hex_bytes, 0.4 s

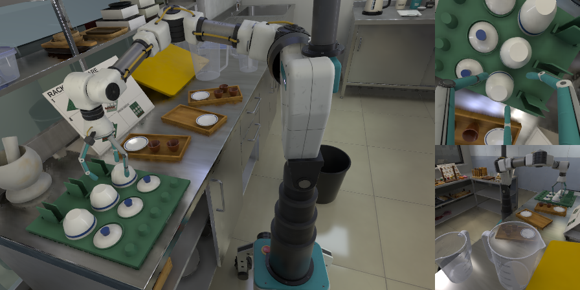R -397 556 658, -4 100 -3, -91 -2 41, 100, tips 0 -57 199, 49 28 200, -49 28 199. Base. Camera 1475, -5 59 81, 100 9 0

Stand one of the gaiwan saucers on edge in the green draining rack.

3FF9BF6C381D7CB6F55A98007B78008498238007B882580D800800800
